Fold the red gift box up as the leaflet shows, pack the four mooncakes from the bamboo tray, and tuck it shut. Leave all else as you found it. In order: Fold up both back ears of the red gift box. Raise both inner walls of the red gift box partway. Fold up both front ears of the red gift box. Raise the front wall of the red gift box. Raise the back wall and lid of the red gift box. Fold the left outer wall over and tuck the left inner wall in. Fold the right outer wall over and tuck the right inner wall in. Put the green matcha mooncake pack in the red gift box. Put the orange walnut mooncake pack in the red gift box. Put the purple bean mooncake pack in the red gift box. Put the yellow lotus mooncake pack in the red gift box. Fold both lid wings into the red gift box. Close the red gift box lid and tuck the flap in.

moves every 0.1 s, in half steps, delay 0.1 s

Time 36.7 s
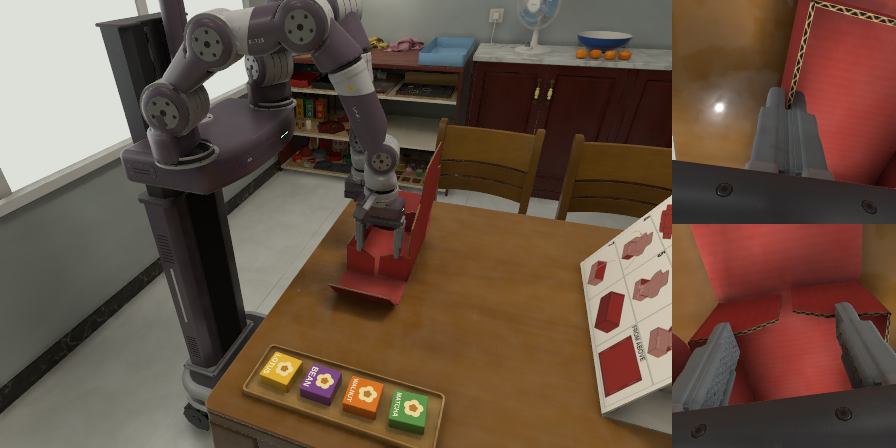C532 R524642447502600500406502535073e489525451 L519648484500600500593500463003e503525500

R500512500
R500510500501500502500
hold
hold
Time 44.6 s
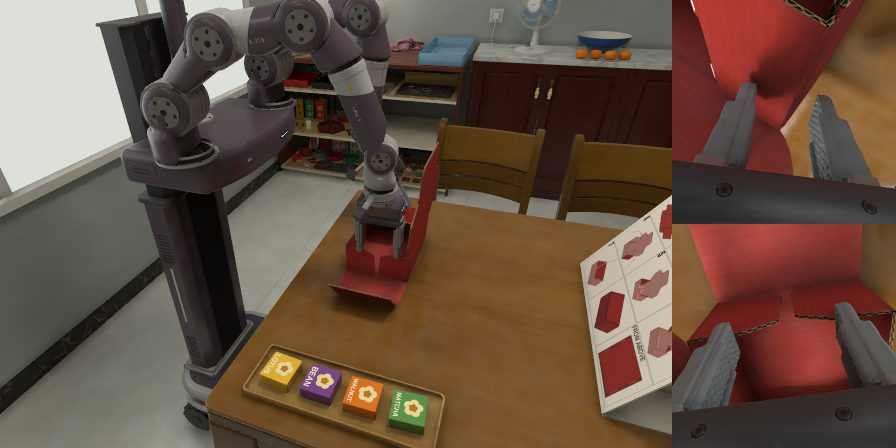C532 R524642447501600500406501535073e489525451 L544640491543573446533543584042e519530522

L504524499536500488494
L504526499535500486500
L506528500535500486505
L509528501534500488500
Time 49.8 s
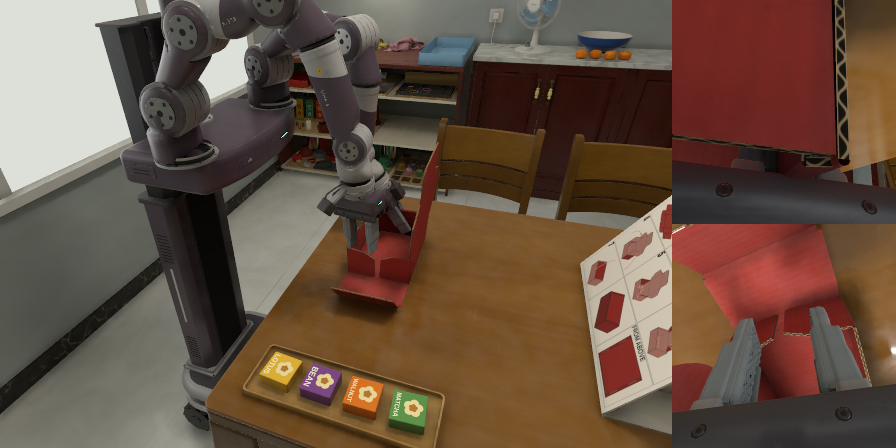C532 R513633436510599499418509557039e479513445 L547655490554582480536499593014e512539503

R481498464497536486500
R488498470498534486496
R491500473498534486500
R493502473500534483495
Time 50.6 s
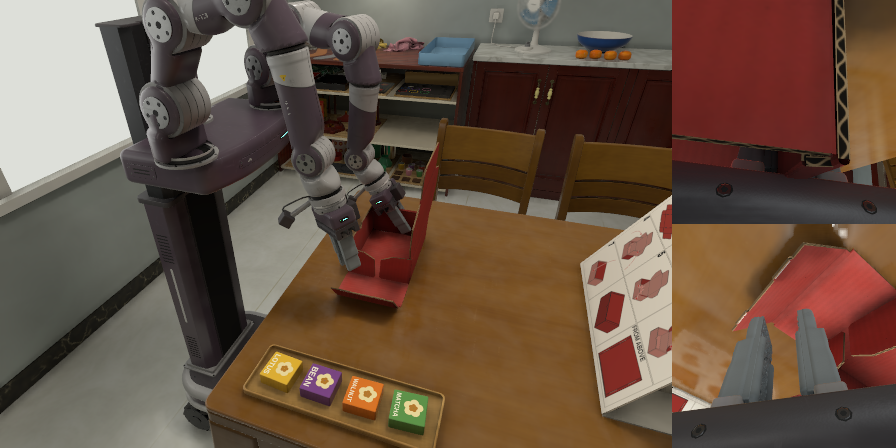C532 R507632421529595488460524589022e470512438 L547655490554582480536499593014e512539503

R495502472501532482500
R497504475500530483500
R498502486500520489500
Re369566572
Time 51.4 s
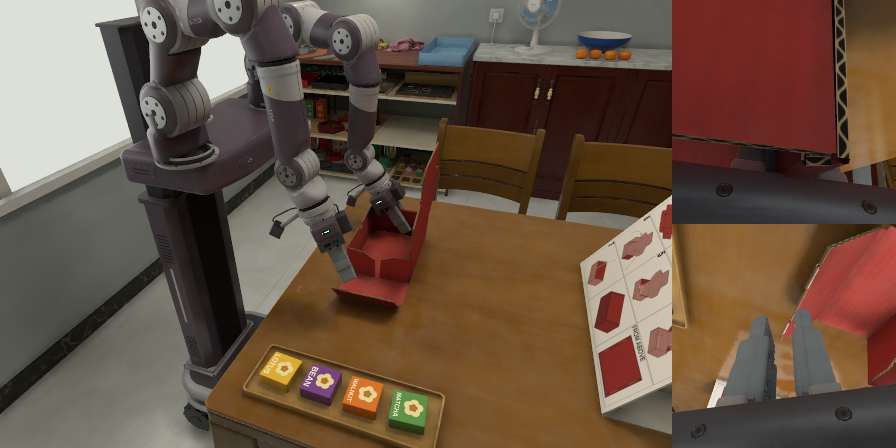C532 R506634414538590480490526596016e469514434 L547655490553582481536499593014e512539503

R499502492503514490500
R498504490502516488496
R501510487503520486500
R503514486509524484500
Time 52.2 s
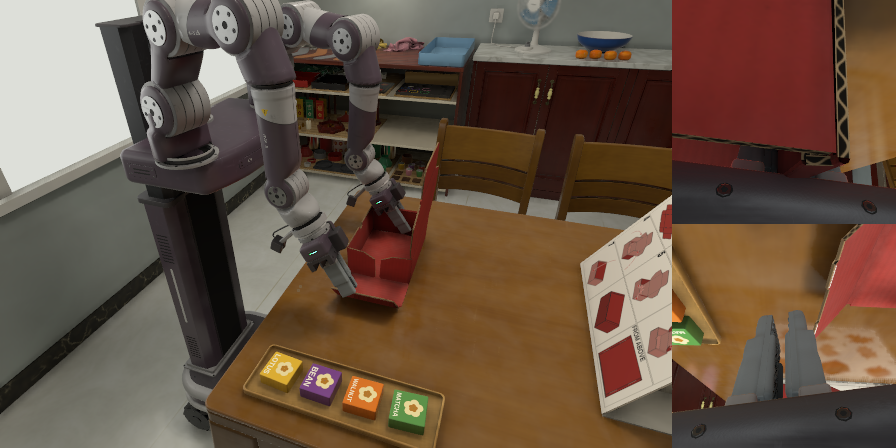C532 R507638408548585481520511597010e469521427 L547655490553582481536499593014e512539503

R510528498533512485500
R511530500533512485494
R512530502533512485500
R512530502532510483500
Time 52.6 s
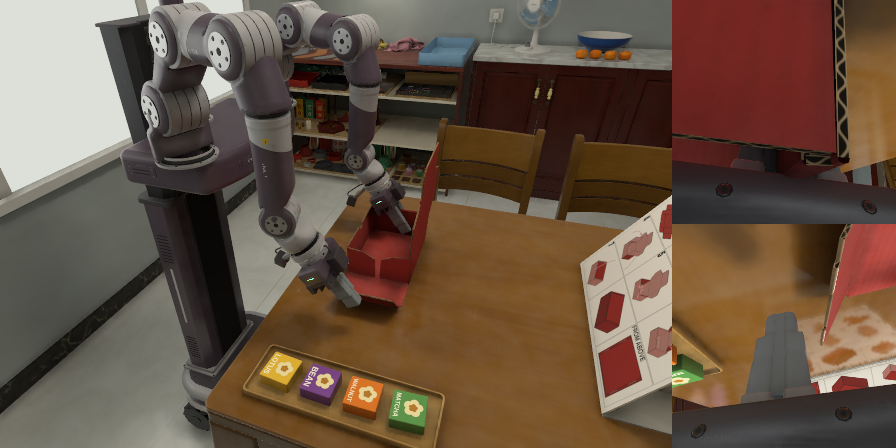C532 R509645407556583496529485595000e469529416 L547655490553582481536499593014e512539503

R511530506530508484500
R514530514528508484500
R516528530518506491500
R517522543
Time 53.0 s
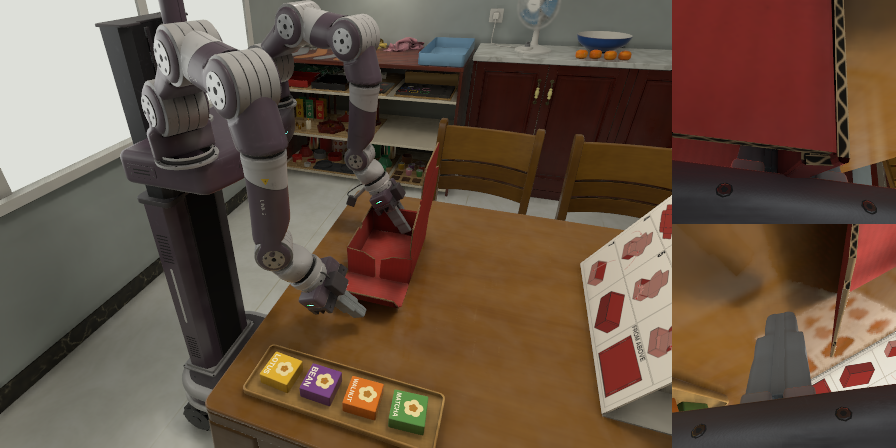C532 R512653408566574511532458585000e470542407 L547655490553582481536499593014e512539503

R512512534
Re477512535
hold
hold
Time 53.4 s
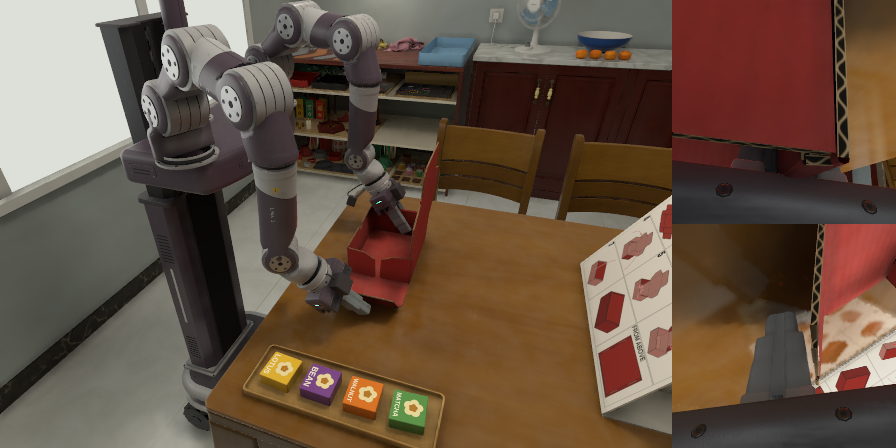C532 R515655414567573512532457585000e472544410 L547655490553582481536499593014e512539503

R513502532
R524504559
R518500551
R508494525
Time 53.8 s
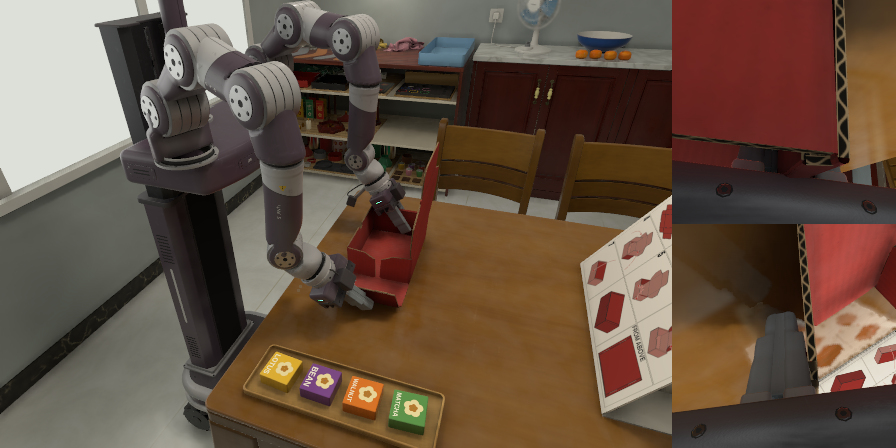C532 R517656419567573512532457585000e476544414 L547655490553582481536499593014e512539503

R502486510
R501478508500498500510
R502472510502498499509
R503468514506498498513
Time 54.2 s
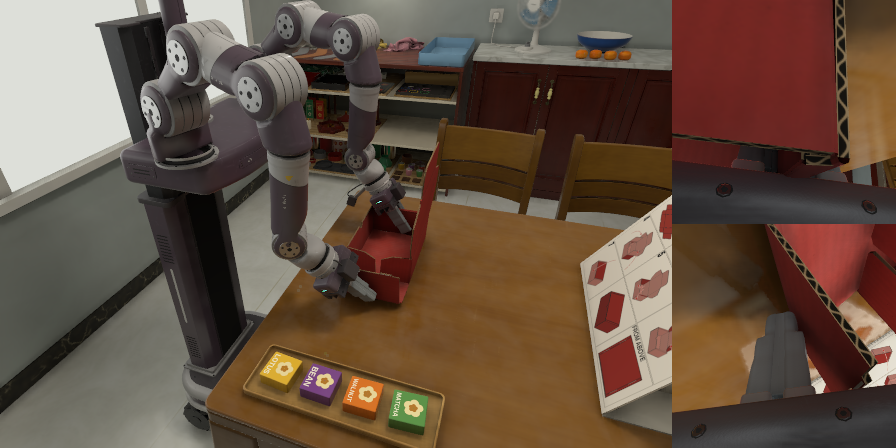C532 R518653422567574511532458585007e477542417 L547655490553582481536499593014e512539504

R507466517509500496500
R508464520513500495519
R510468530513500495500
R513472538513500495500
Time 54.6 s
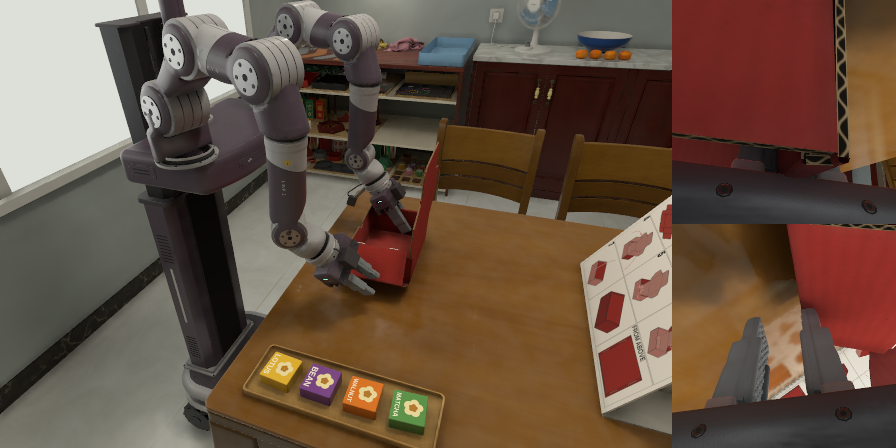C532 R519646425568571516531452582027e476536418 L547655490553582481536499593014e513539504

R516476545513498495500
R518480549513498495506
R519486553
R520492555502500499508
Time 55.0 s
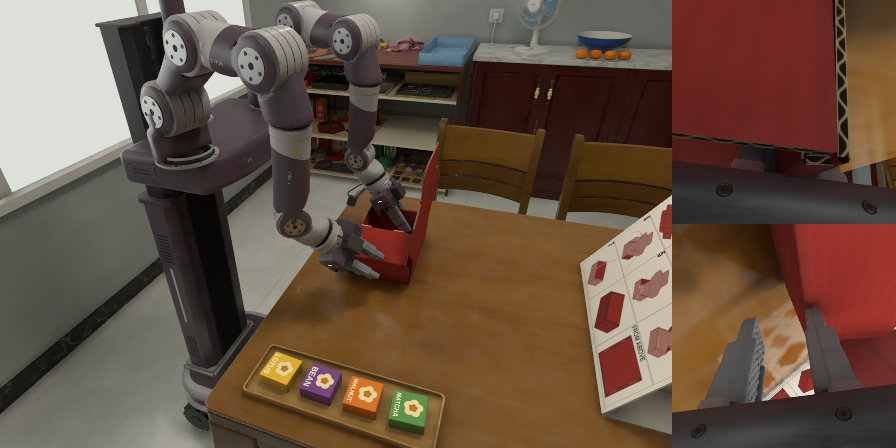C532 R523641435571567523529443577033e479533424 L547655490553582481536499593014e512539504

R524496555488500503500
R528500553475498508500
R522508539468498513500
R511514517465500514496
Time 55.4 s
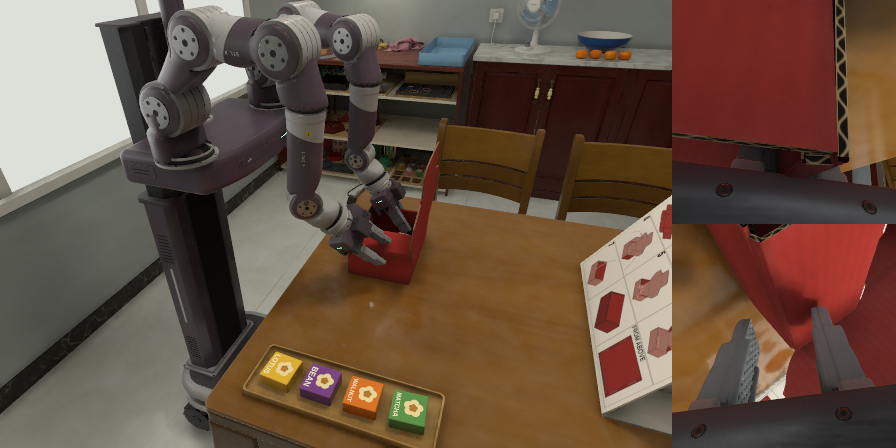C532 R527640444569570517530451581041e484531436 L547655490553582481536499593014e513539504

R503520503465500514500
R503524501464500512493
R504526499465500514500
R506530500467500513505
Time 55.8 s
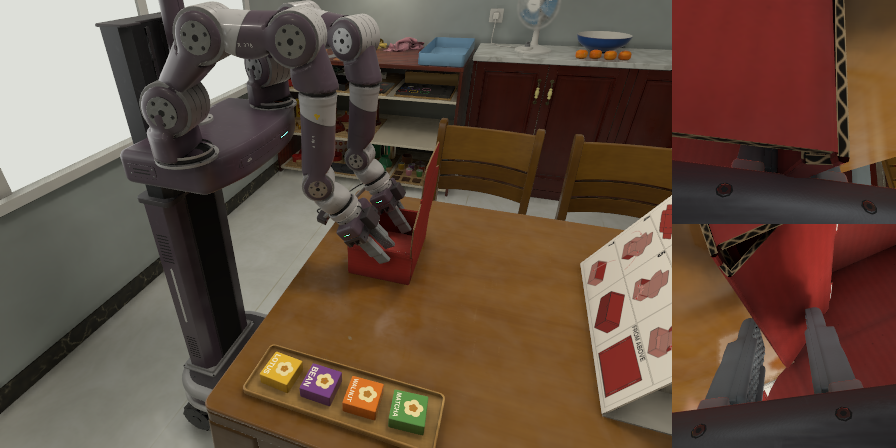C532 R529644446562578497534477591032e486530449 L547655490553582481536499593014e512539504

R507530497468500513500
R507530495470500512508
R506528493472500511500
R504524494474500510500
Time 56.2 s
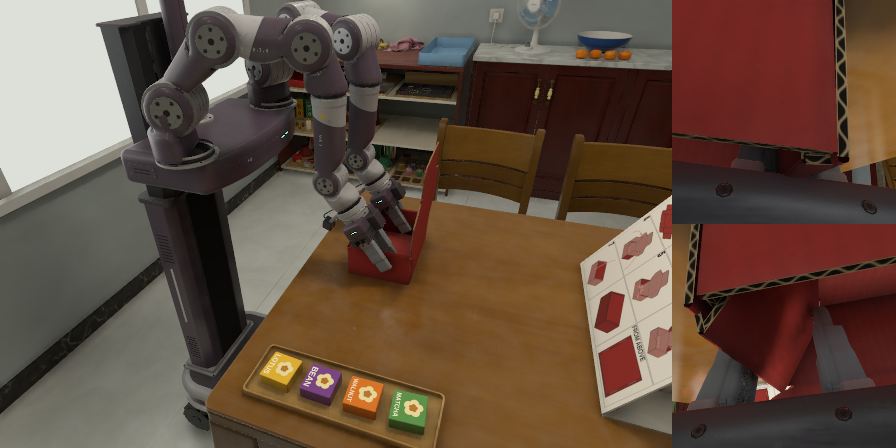C532 R531650446554581478535502594042e490535459 L547655490553582481536499593014e512539503

R502514495483500505500
R497506493494500502491
R496504491
R496502489500502500481
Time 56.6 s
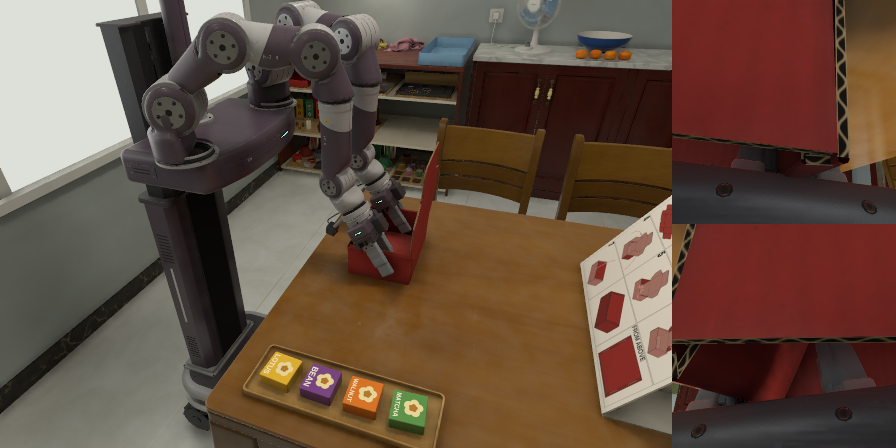C532 R531653444551580468534515593037e492538462 L547655490553582481536499593014e512539503

R496500489
R497500493497500499490
R497500493496500500490
R498500494496502501490
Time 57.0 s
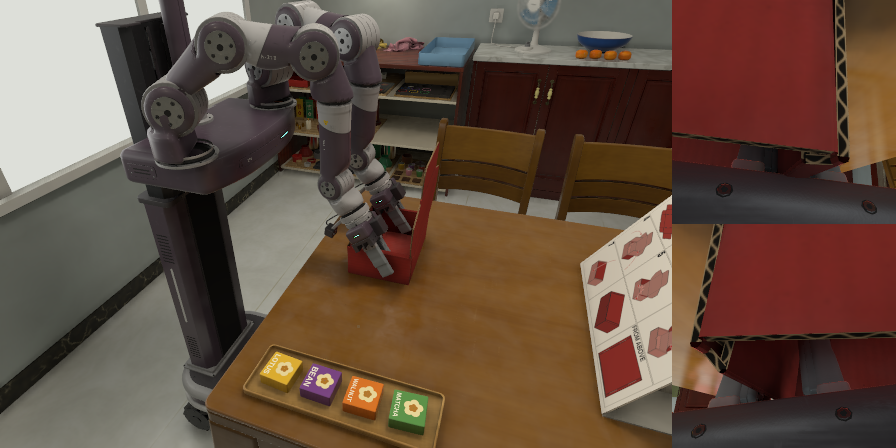C532 R531653443551580470534514593023e492538461 L547655490553582481536499593014e512539504

R499500496496502501490
R499500496496502501490
hold
R499502498494502500491
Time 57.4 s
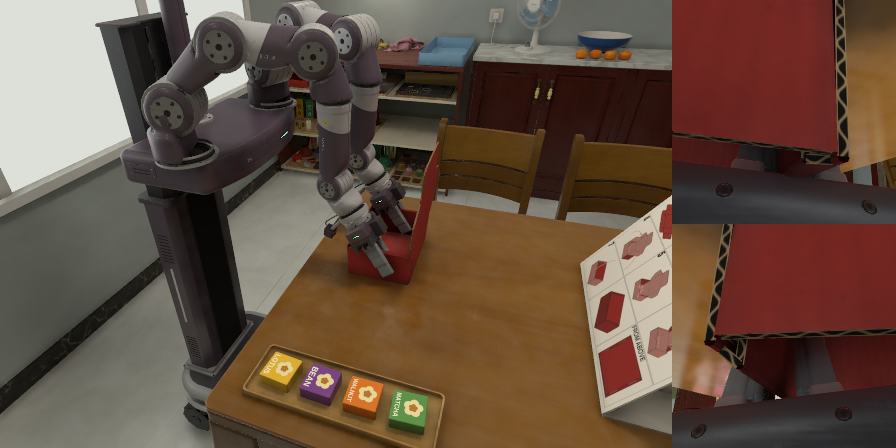C532 R530653442551581471534513593018e492538460 L547655490553582480536499593014e513539504

R499502498494502500491
R500502500496502500492
R501502502503502497500
R501504502509502496500
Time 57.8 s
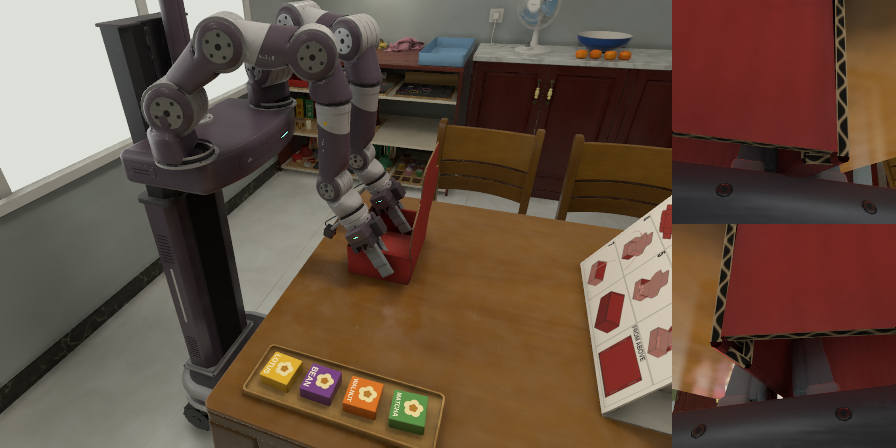C532 R530653442552581472534510594016e492538458 L547655490553582480536499593014e513539504

R501504504515502494500
R501506504513502495506
R500508500506502498508
R500514500
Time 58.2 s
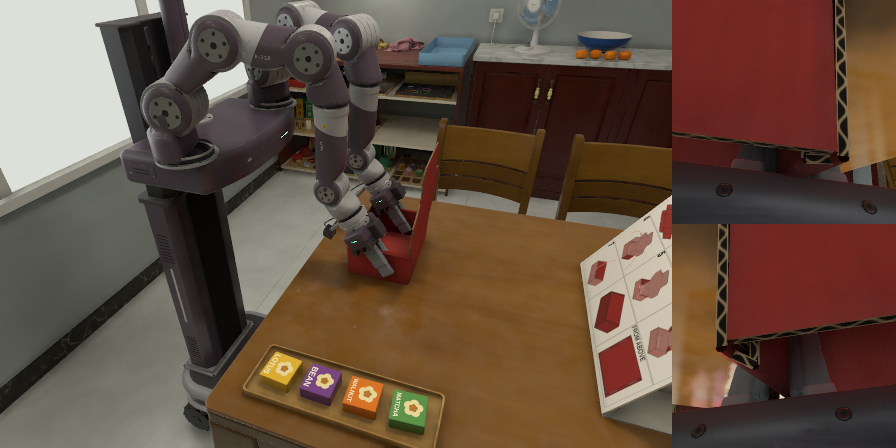C532 R531653443555581479535500594013e491538456 L547655490553582480536499593014e513539504

R500518500500500500500
R500520500
R500522500
R500526500
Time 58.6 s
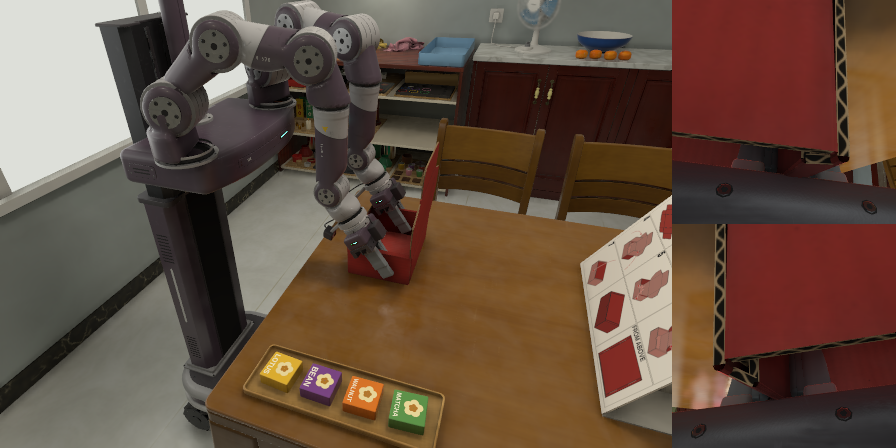C532 R530655443554582480535500594014e491539455 L547655490553582481536499593014e513539504

R502528499
R502528499
hold
hold
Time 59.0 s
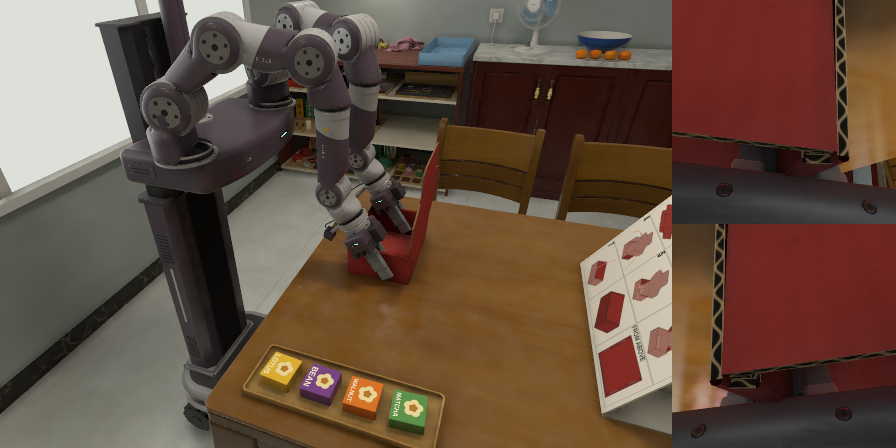C532 R530656443553583480536500593014e492540455 L547655490553582480536499593014e513539504

R502510499498498494516 L503500501500500494516
R502496499 L503494501
R504486499 L503486501
R502476499 L500478500
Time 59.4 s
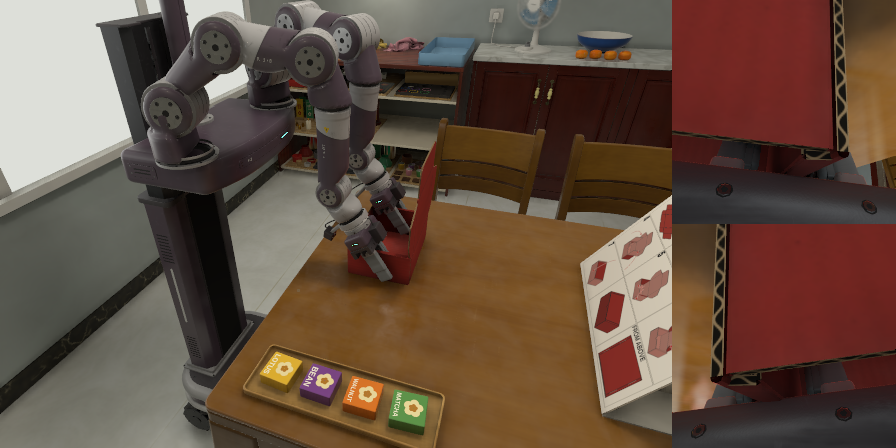C532 R530655443552583480535500594030e491539455 L547655490554582481536498593030e512539503

R494452500 L494454502
R488426503500500496504 L488428503497500497504
R484406504 L486408503
R480400497500502500510 L486402508500502500503
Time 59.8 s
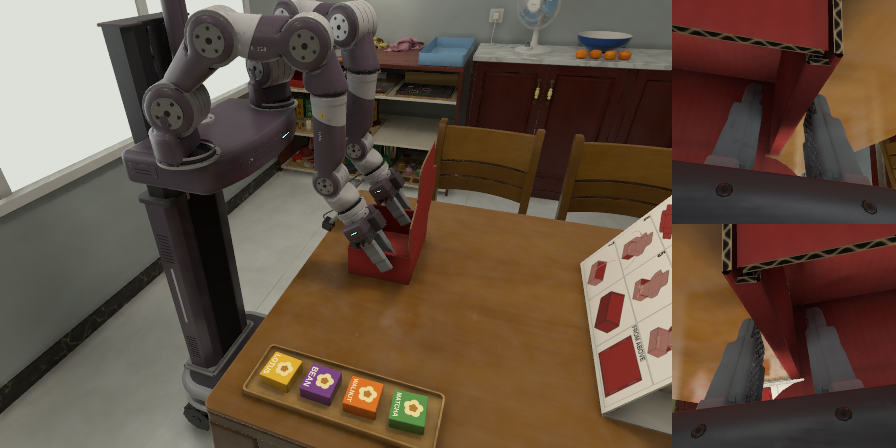C532 R530646443555581480535500594034e488530456 L547646490555581480536499593034e509530505

R463424467503500507500 L490422513506510498500
R448458435508498514508 L498448516509518494504
R452484412507500519500 L502468514511526491500
R463500398506504519505 L502478516513532490504
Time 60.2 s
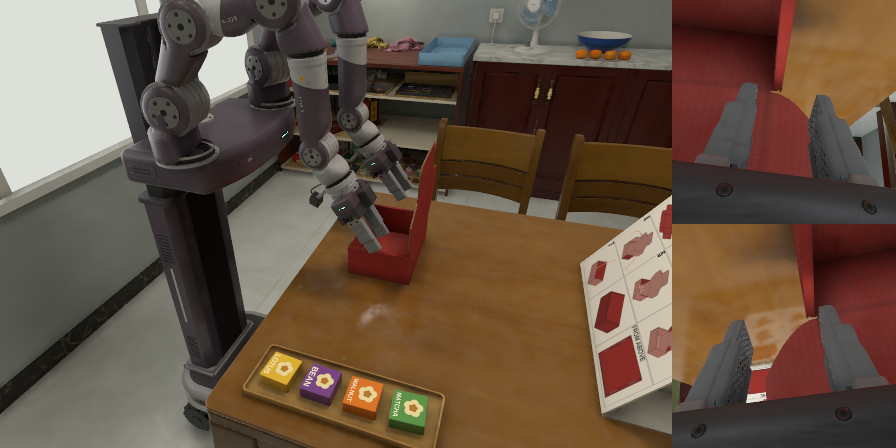C532 R522630437551584482534499594052e477514450 L545629493556580478543495590041e503515512

R481512393503506523500 L502482521513534488500
R495516396502506525504 L500482522513532488505
R501514422501504519500 L500488517509522490500
R501508448500502511500 L500492511506514493500
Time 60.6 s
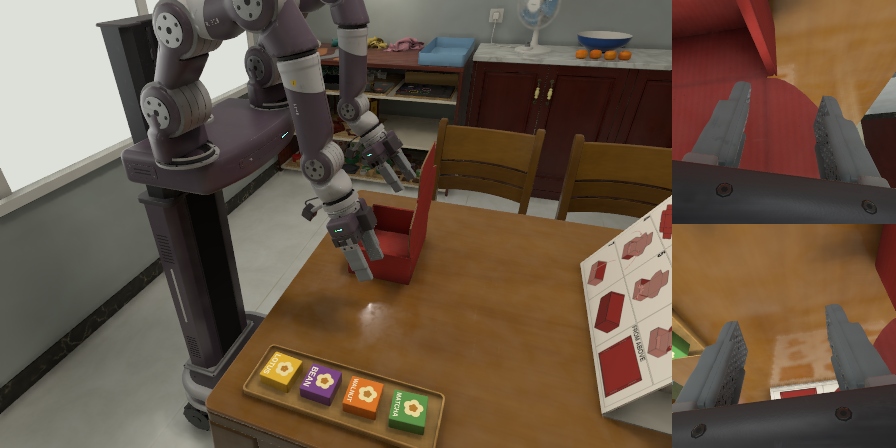C532 R518632413535592484537502593061e475515433 L545625497556578472564481575050e504511518

R500504461499502509500 L499494509505510496500
R500504463501502508500 L499494507505508496500
R502504462501502508500 L499494507504510494500
R502504462501500508500 L499494509504510494500
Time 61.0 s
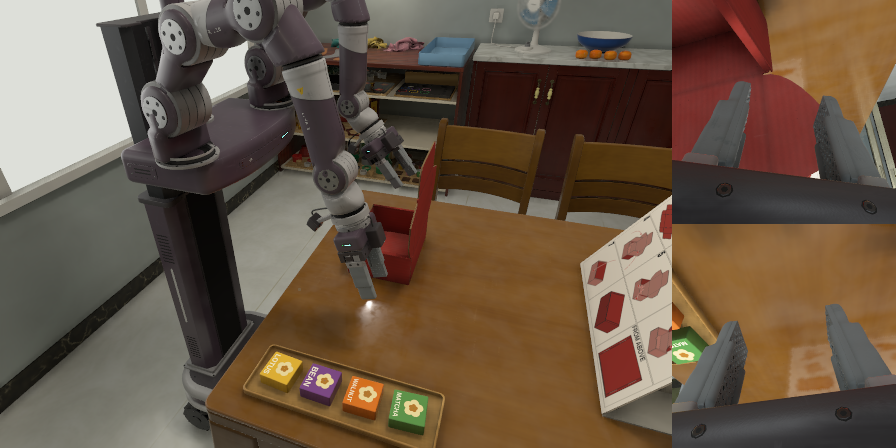C532 R519634406529594484538504593061e476516429 L545623498557577470568477570050e504511520

R498502475 L500496506503506497500
R497500488
R498498494500500500505 L498498501500500500504
R497502486501500502500 L497496503501504497500
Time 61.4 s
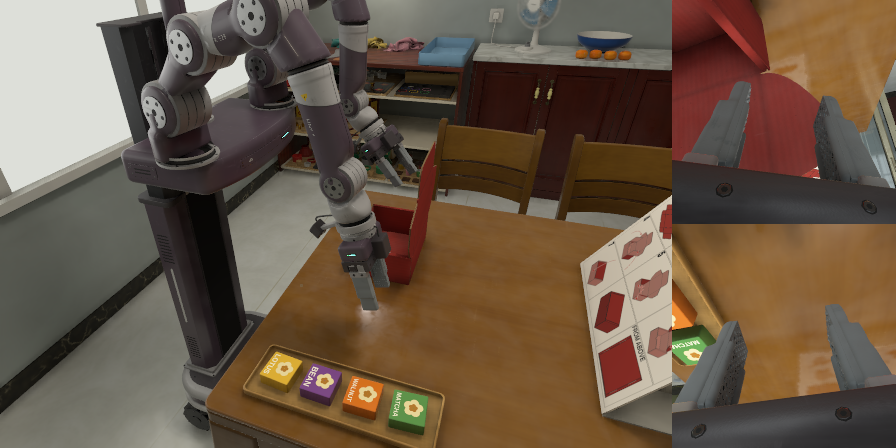C532 R519635400525595484537505593061e478517426 L545623499557576469571473566050e504510521

R501504476501500504500 L499494507502508495500
R503504471504500505500 L501494508504510494500
R503506469505500507500 L501494508505510496500
R502506467503500507500 L499494507505508496500
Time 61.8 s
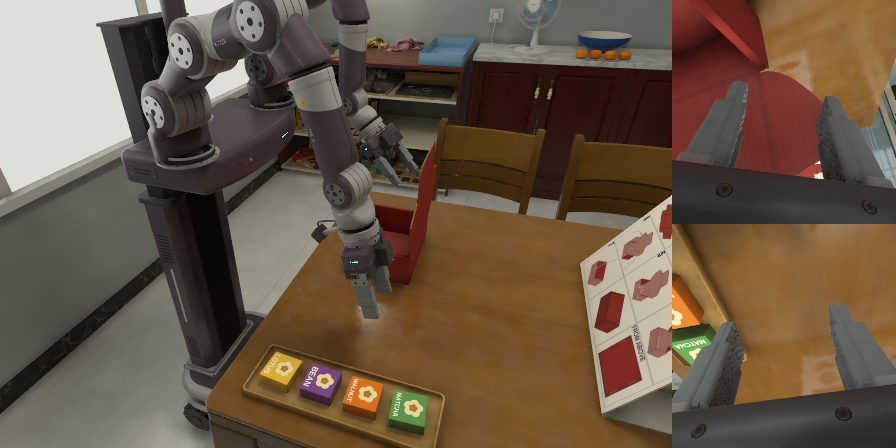C532 R519636396523596486537505593066e478519423 L545622500558575468573470562054e505510522

R500504468500500506500 L499494507504508494500
R500508452503498507503 L500490511507514491504
R506514424506496510500 L500486517512522487500
R508520402508494510500 L501484519515526483504
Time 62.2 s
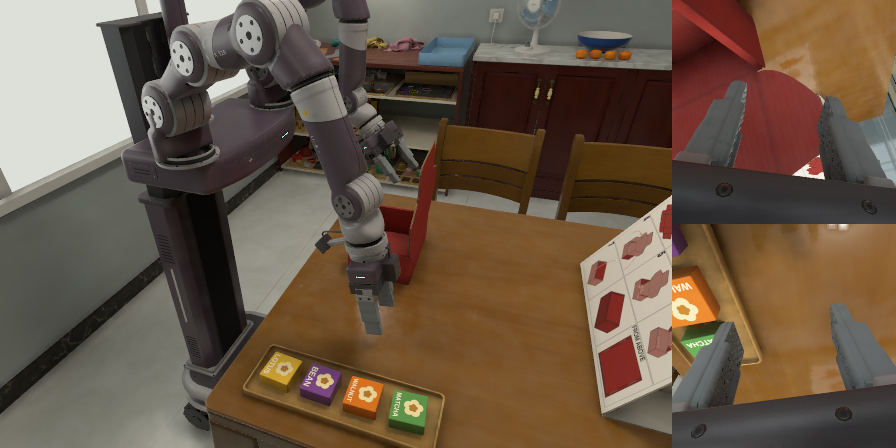C532 R520638385516598489536504593069e479527415 L546620502559573466577463552058e505509525

R509520393506492504500 L502484521516528481500
R507518405506492498500 L502482521516528481503
R504514425503492497500 L500482522516528481500
R502508452500494496500 L499484524517526478504
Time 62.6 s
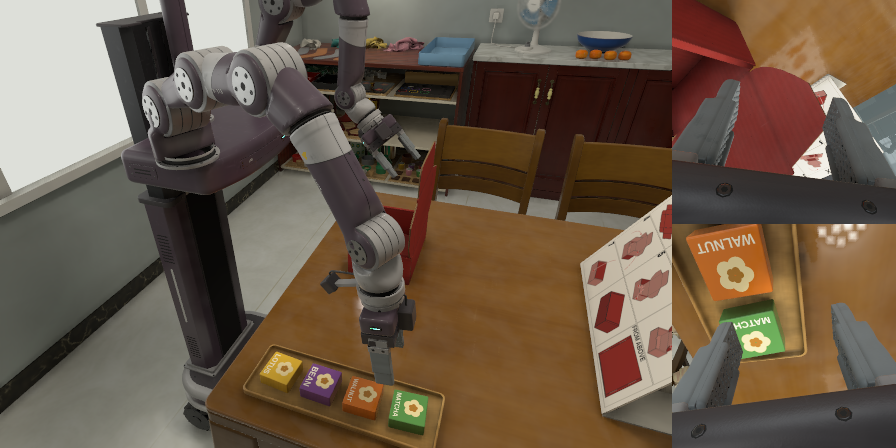C532 R522642366513599495531500595069e477539406 L546617506561570462579448533065e505508530

R501502480 L501484523517524478500
L502484521517524478504
L502484521517524478500
L502484521519524477504
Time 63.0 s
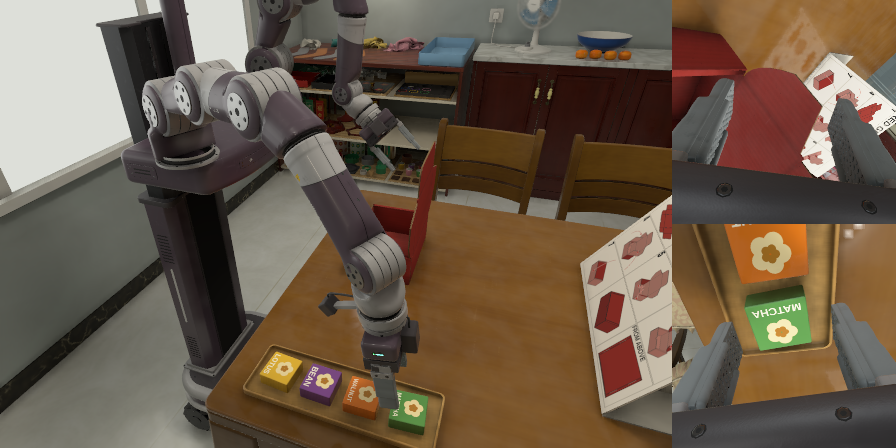C532 R522643359515599496529499596069e476544402 L546614510564565459574433510073e505508535

L502484521519522477500
L502484521519522477503
L500484522519520477500
L500486517514516481500
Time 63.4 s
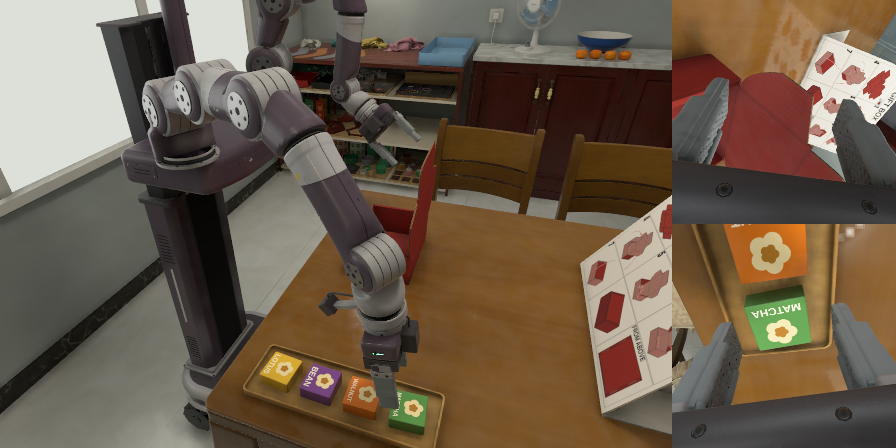C532 R522644359515599496529500596069e476544402 L547611514568559456561422488080e505508540

L499494509507508491500
hold
hold
L498498501
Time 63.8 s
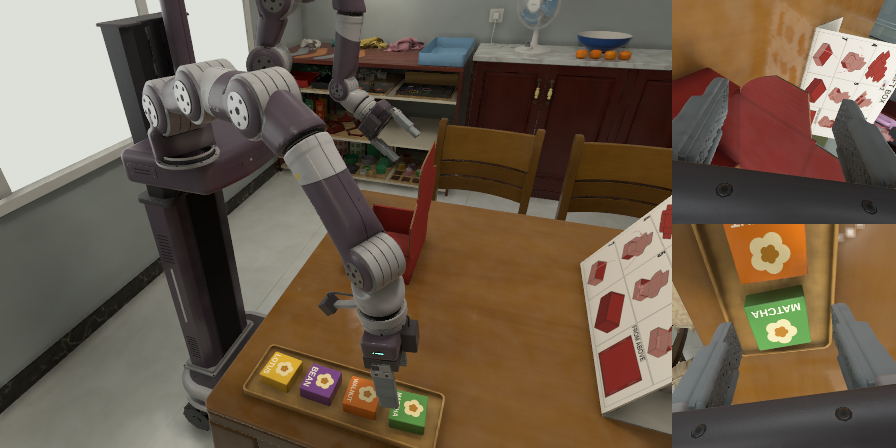C532 R522644359515599496529500596069e476544402 L547609516569557455553418478080e505508543

hold
hold
L498498505
hold
hold
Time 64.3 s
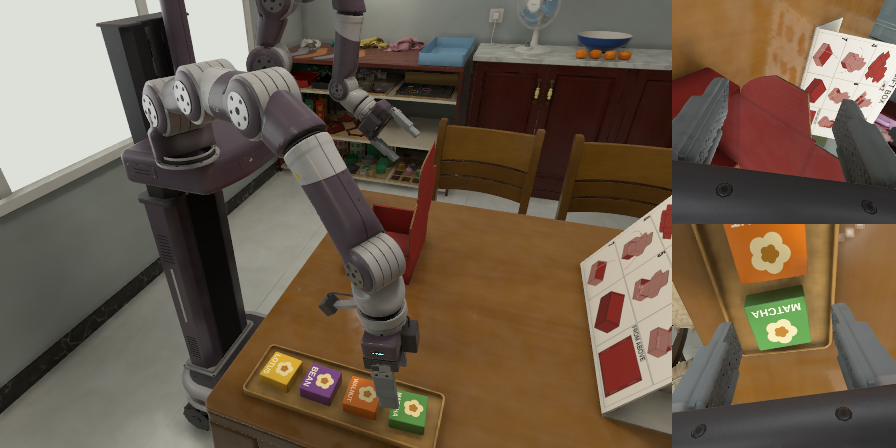C532 R522643359515599496529500596069e476544402 L547609517569557455553418478080e504508543

hold
R513514490
R525532481
R520540485501500502500
R510538492
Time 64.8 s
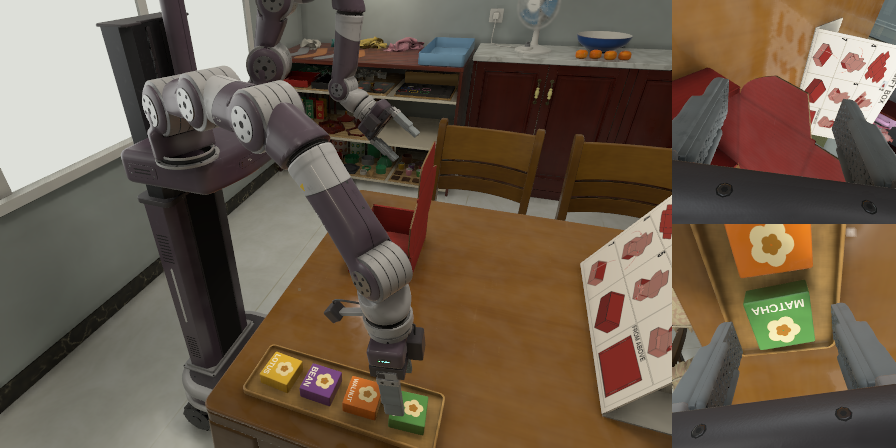C532 R526648357515599496529499596069e478555401 L547609517569557455553418478080e504508543

R504536499
R501534502
R499520503
hold
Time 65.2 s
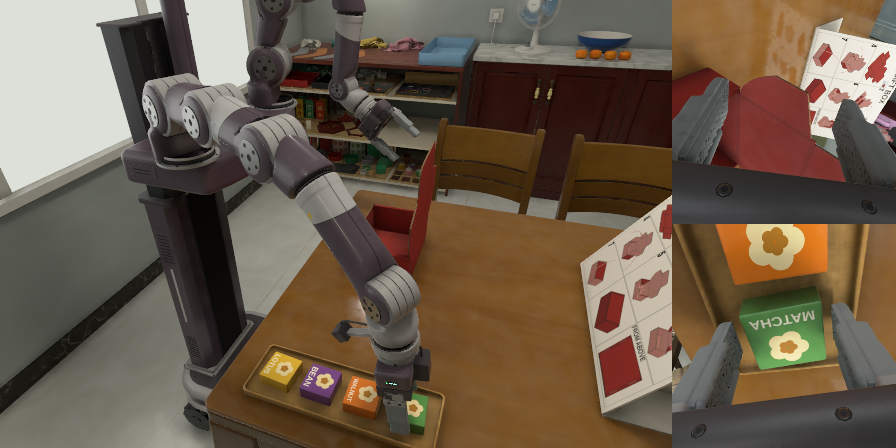C532 R527656356514599496529499596069e478563401 L547609517569557455553418478080e504508543

hold
R498496501497500499497
R498496501497500499497
R499498503500500500497
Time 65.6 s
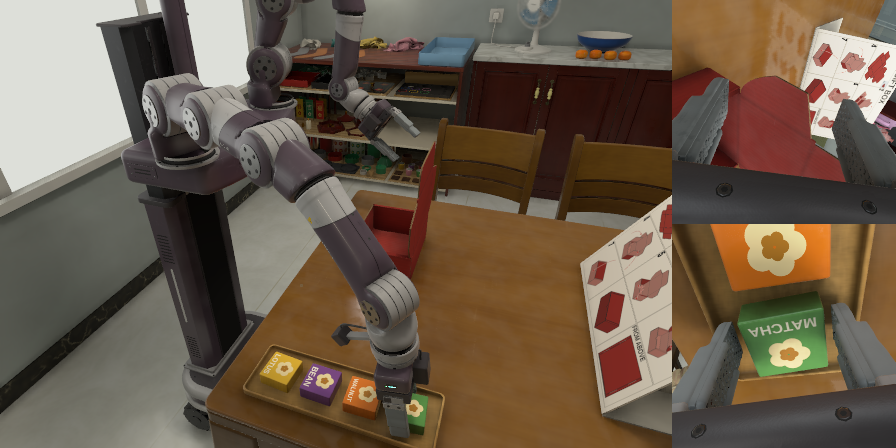C532 R526656356515599496529500596066e478562401 L547609517569557455553418478080e504508543

hold
R499498503500500500497
hold
R498496501500500500497
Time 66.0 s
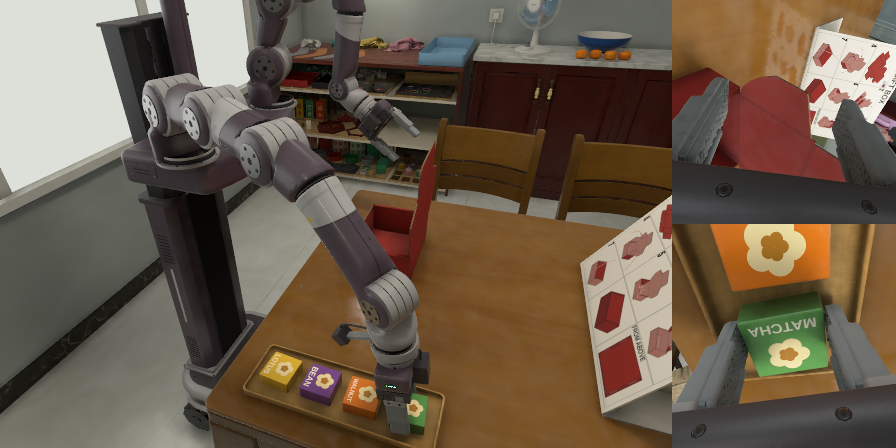C532 R527656356515599496529500596060e478562401 L547609517569557455553418478080e504508543

hold
R499498503500500500497
R499498503
R499498503500500500497
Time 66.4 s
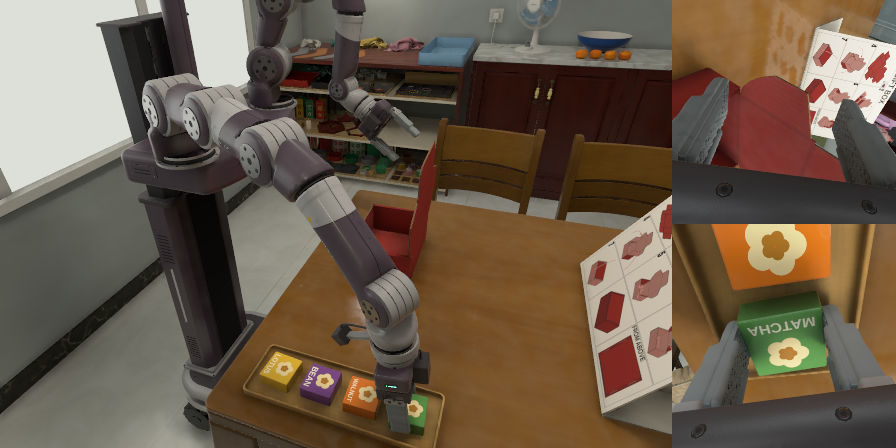C532 R527656356514599496529500596055e478562401 L547609517569557455553418478080e504508543

hold
R498492501500500500497
R498466501500500500497
R498438505500500500497
R494422524500500500497
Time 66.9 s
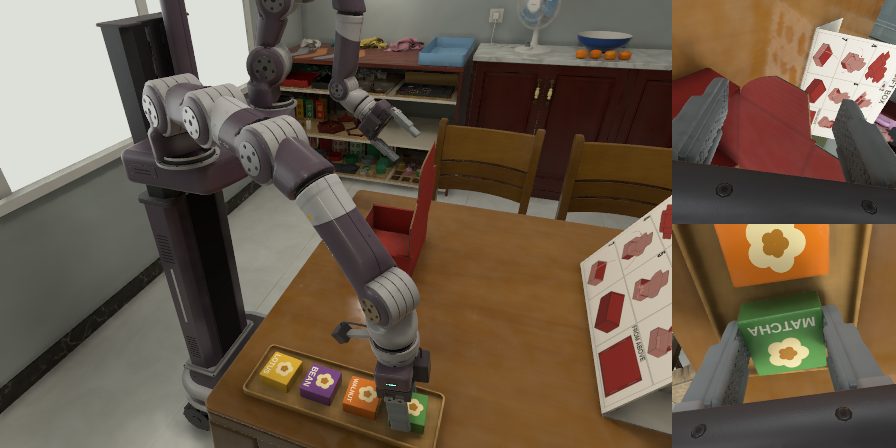C532 R527652356515599496529500596055e478556401 L547609516569557455553418478080e504508543

R490424545501502502497
R482446574501506504497
R479468597501508504497
R477480608501508504497
